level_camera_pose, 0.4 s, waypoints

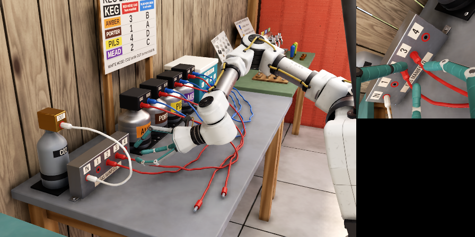R -121 549 1072, -85 42 31, 40 91 -14, 35, tips 0 -22 199, 19 11 200, -23 15 201. Base. Camera 643, 0 37 93, 100 0 0
R470637518415542531540591486035t500500500i500500500m500500500 B500500500

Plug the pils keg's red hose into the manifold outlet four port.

R494626512416554490554584507030m504496499
